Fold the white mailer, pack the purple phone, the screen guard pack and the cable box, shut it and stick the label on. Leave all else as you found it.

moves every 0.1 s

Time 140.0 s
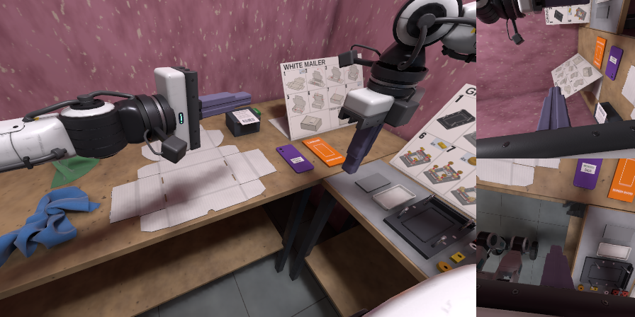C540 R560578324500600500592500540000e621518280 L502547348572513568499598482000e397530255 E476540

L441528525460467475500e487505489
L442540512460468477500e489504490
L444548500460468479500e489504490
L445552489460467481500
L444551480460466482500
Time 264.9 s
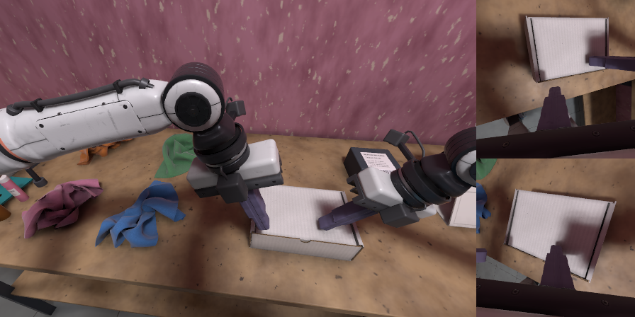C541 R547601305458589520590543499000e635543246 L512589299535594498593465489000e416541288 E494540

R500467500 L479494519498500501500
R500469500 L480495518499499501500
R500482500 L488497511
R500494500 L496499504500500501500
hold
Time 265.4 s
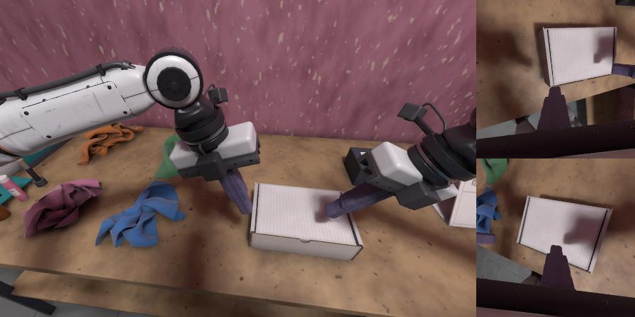C540 R547590305458589520590543499000e635541247 L505587305534594497593466490000e412540286 E494540

hold
B500500499
B496500492
B488500479
L501499499 B479501464
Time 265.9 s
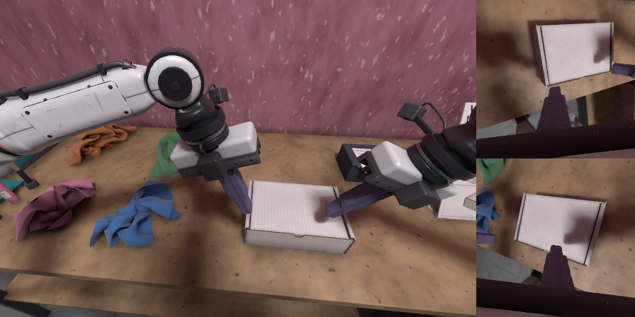C541 R547590305458589520590543499000e634541250 L505587305534594497593466490000e411540286 E494540

B472501450
R501500499500501500500 L501499499 B467502440
L501500499 B463502433
B461503430
R500499499 B461503429
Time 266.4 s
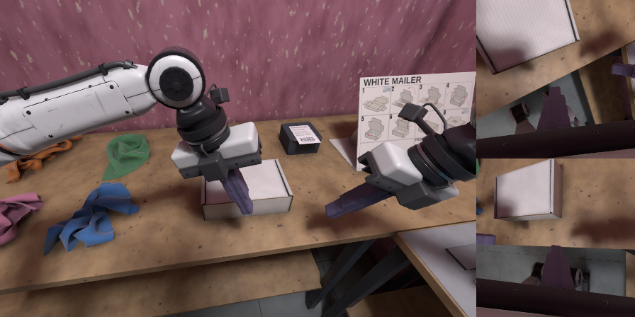C540 R547590305458589520590543498000e633541253 L505587305534594497594466490000e410540286 E494540

B463502432
B466502439
B472501449
B479501461
B487501475
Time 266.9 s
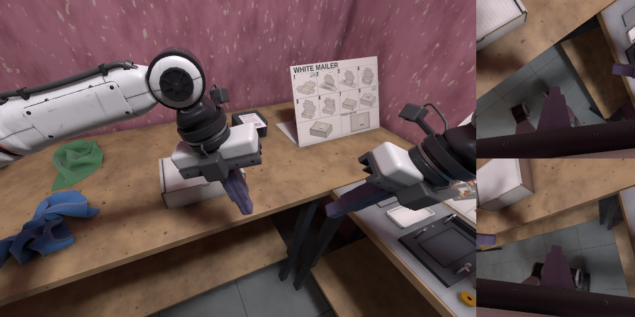C540 R547590305458589520590543498000e634541249 L505587305534594497594466490000e411540287 E494540

R499501502 B495500490
L498500501
R499501501
hold
hold
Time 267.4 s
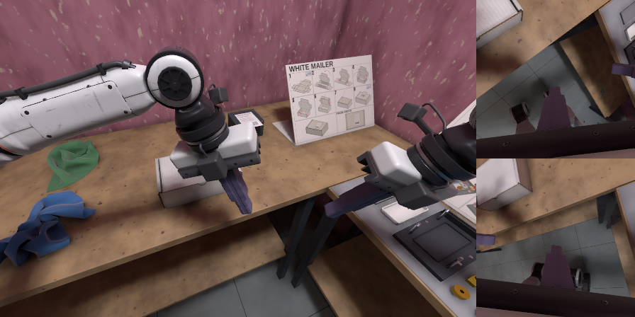C540 R547590305458589520590543498000e635541247 L505587305534594497594466490000e412540287 E494540

hold
hold
R497500511505496496510 L483501516503496503510
R495500522510492491508 L465501531507492506508
R494500527511490490500 L458501538508490508500
R494500527511490490509 L459501537508490508510
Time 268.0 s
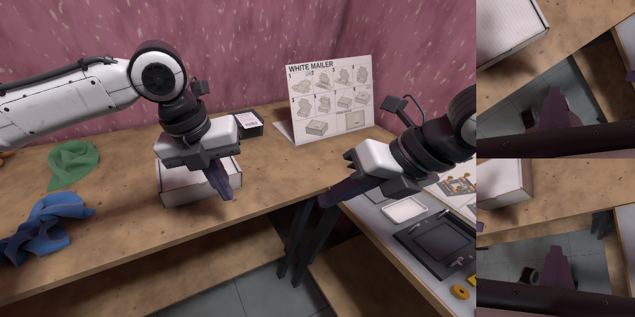C541 R545590313465590526594533511008e632540256 L493588316527596508596473497002e407538284 E494540

R495500526512491490500 L459501537509490508500
R494500526512491490506 L458501537509490508508
R494500526512490490500 L458501536508490508500e489492493
R494500526512490490503 L459500536508490508511
R494499527512491490500 L459500537509491508500
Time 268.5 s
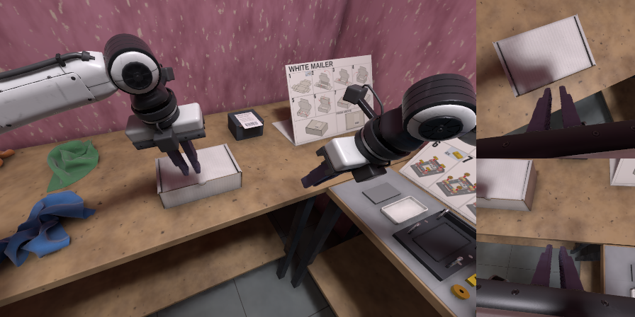C540 R542590327476588540594510534014e625540268 L471588336510596526598487513017e401535281 E494540

R494499527511491490503 L458500537509491508504
R494499526511490490500e488495515 L458500536509490508500
R494499526512490490503e489495513 L458500536509490508503
R494498526512490490500e489501513 L458500535508490508500
R493498527512491490503e489502513 L461500533508491507500
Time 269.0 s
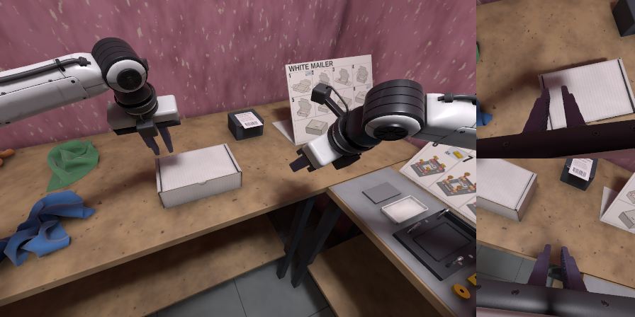C540 R539590342484582555585483550020e619539277 L448588356490591540596498529024e399534279 E494540

R493499527512491490500 L477499520506494504500
R493498526512490490500 L492500506502498502500
R493499526512490490500 L500499501
R493500527512490490504
R492501526512490490500
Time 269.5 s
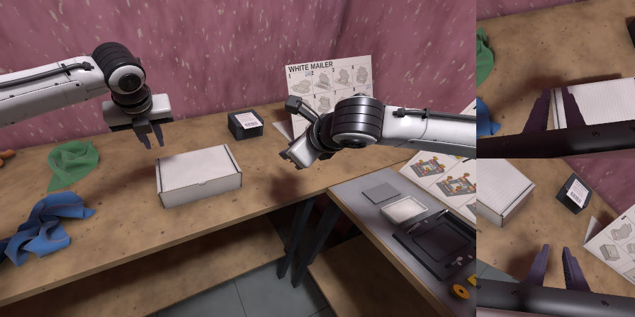C540 R535589357488571569569456558027e613540283 L441588362484588544594500534024e399534280 E494540

R492501525512490490500
R492503526512490490500e492502507
R492504526512490490500
R492504525512491491500
R492505524511491491503
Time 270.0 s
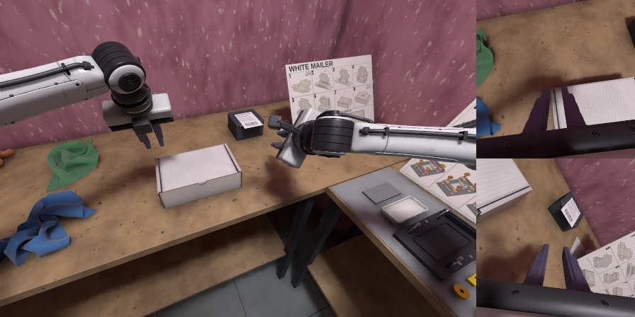C540 R531591371486557581547432556027e608542287 L442588362484588544594500534024e399534280 E494540

R492506525511491491500
R492508525511490490500
R492508525512490490500
R491508524512490491500
R491509524511490491500
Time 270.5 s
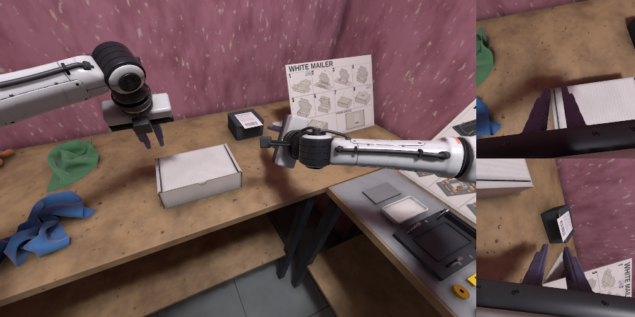C540 R526595385480542588523414546030e603548290 L442588362484588544594500534024e399534280 E494540

R491509525511490490500e489509506
R492508525512491490500e488510506
R491508524512490490500e488513505
R491509524511490491500e488515504
R492508522511491491500
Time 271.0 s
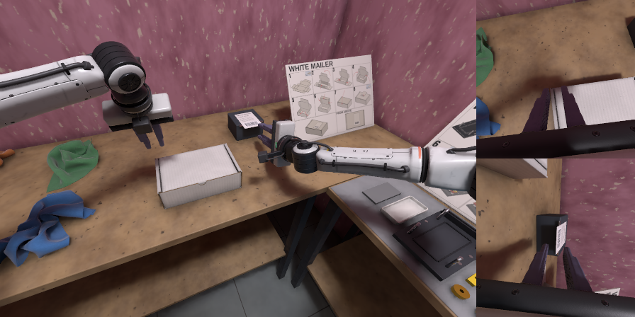C540 R522599397471529591500405531030e596554293 L442588362484588544594500534024e399534280 E494540

R495505513507495495500
R498502504
R500499500500500500500
hold
hold
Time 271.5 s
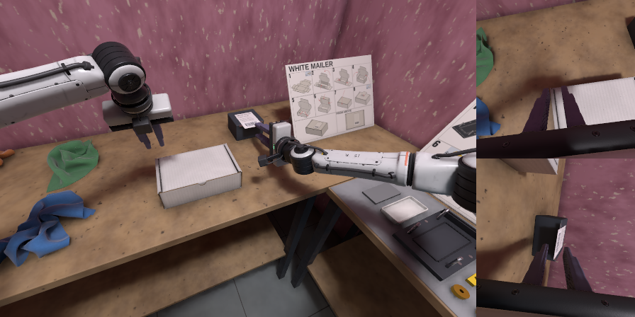C540 R520601402467524591491403523030e594557294 L442588362484588544594500534024e399534280 E494540

R498504510
R494507520
R492506521500499501500
R493502519
R494500517500500500500
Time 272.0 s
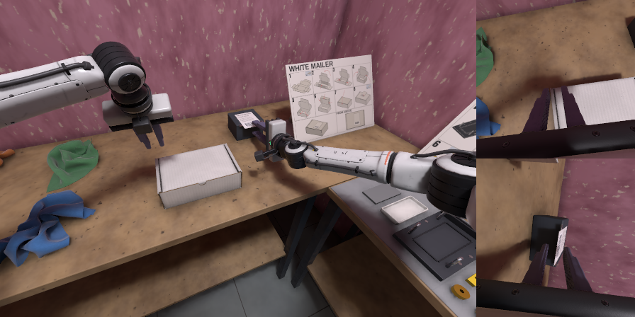C540 R517603410466524591492403523030e587560296 L442588362484588544594500534024e399534280 E494540

R494500515
R496500510
hold
hold
R500499499500500500469
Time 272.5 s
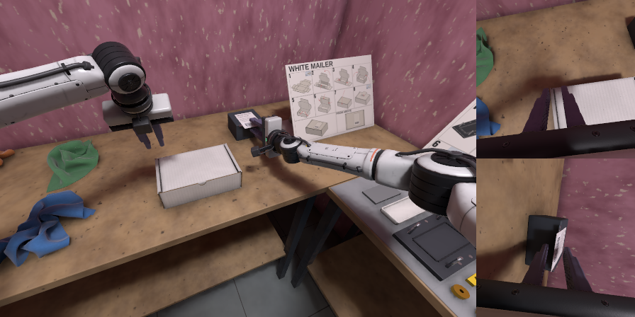C540 R515603415466524591492403523030e582561298 L442588362484588544594500534024e399534280 E494540

hold
R500500500
hold
hold
hold
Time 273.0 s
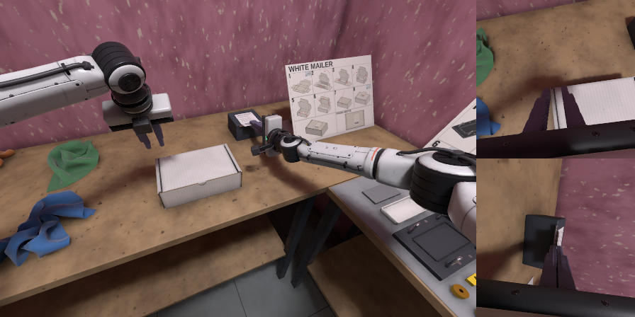C540 R515602415466523591492403522000e582561298 L442588362484588544594500534024e399534280 E494540

hold
hold
hold
R502498495
R504491489
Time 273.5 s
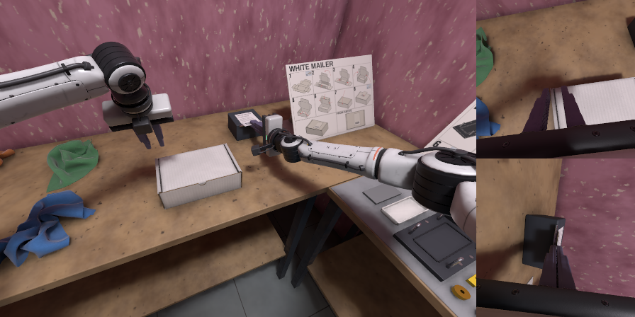C541 R516601413466524591492403522000e583560297 L442588362484588544594500534024e399534279 E494540

R506485484
R506481486e516480498
R505484487
R504483487
R502484484
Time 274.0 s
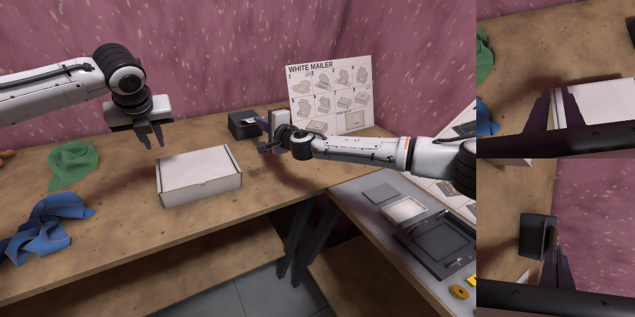C540 R518592406466524591492403523000e592552296 L442588362484588544594500534024e399535280 E494540

R498484481
R488489476
R477494471
R468497466
R465498463e488498506
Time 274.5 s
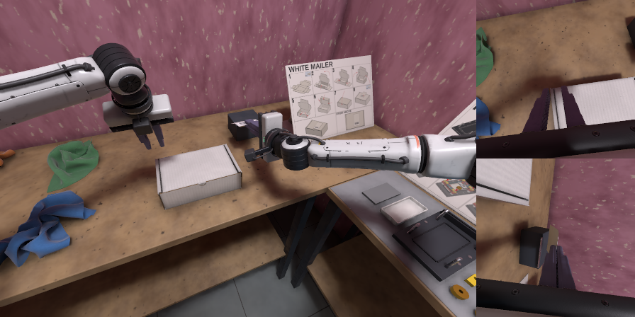C540 R508588390466524591492403523000e594548295 L442588362484588544594500534024e399535280 E494540

R464499461e482499508
R464498461500501500500e481500508
R463497461
R463499461
R464499461
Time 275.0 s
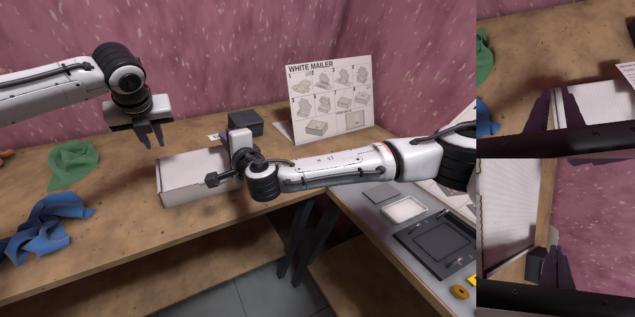C540 R488587368467524591492403523000e583549300 L442588362484588544594500534024e399534280 E494540

R464498461e467506507
R463498461e463503507
R466498463
R479499477
hold
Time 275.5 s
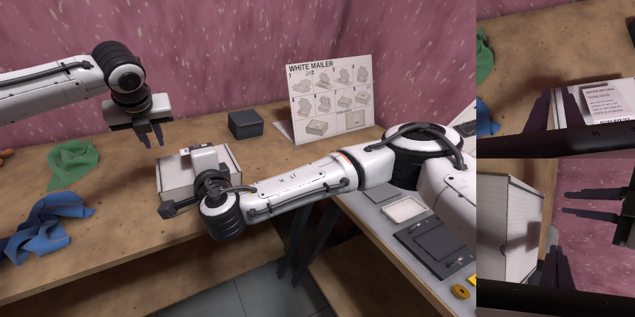C540 R472585352467524591492403523000e566551303 L442588362484588544594500534024e399534280 E494540

hold
hold
hold
R500500500
R505501502 L507501503
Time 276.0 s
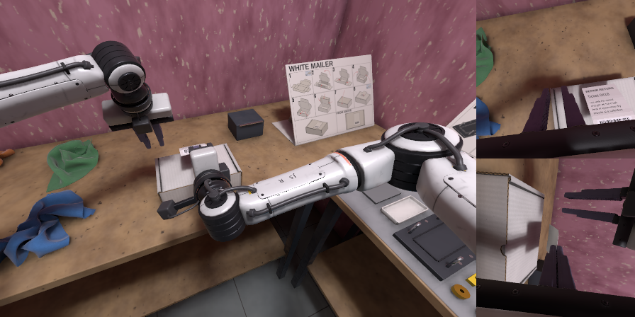C540 R472586352467524591492403523000e566551303 L442588362484588544594500534024e399534280 E494540

R513502505 L520501507
R515508505 L532503512e528496515
R509515503 L539505514
R502518500 L540506515
R500515500 L539507514
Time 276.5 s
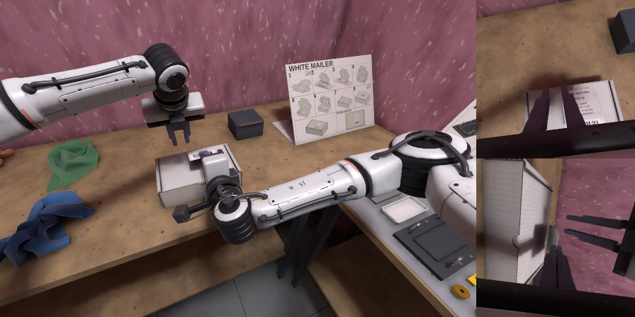C540 R477591353467524591492403523000e571554302 L458590368484588544594501534024e414534287 E494540

R500512498 L533507512
R501511497 L525509509
R502511496e498504499 L515512506501500499500
R502510496 L506514503
R501510497 L501515501
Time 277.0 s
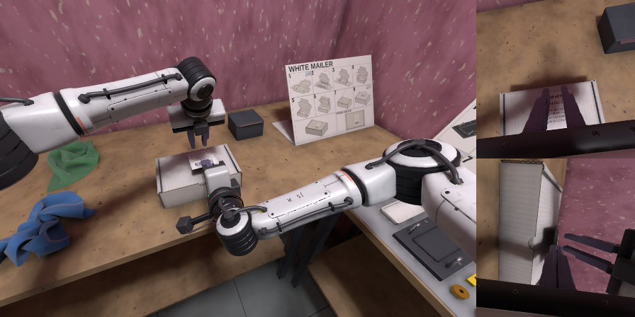C540 R477598352467524591492403523000e570558301 L470596372484588544594500534024e426538290 E494540

R500510498 L500516500
R500508498 L499515500
L499514500
R500501500500500500514 L500510500
R500500500
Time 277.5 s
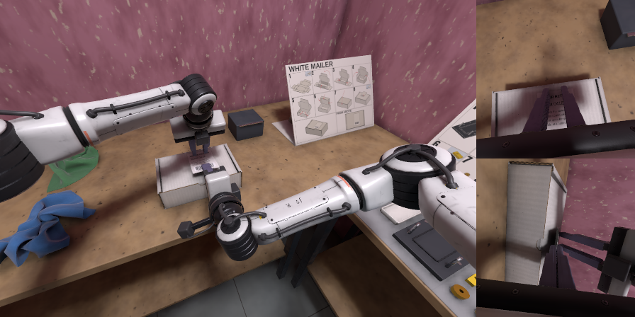C540 R478601351467524591492403523000e570560301 L470603372484588544594500534024e426542291 E494540

L500503499
hold
hold
hold
hold
hold
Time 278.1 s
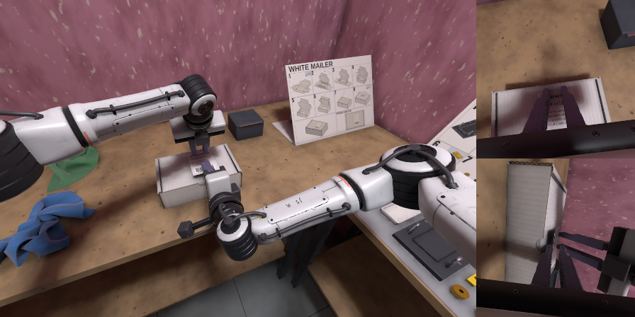C540 R478601351467524591492403523014e570560301 L470603372484588545594500534024e426542291 E494540

R503494492
R506487484
R508484480
R510484485e507490501 L500502500
R523484498497501503500e524486498 L502498495
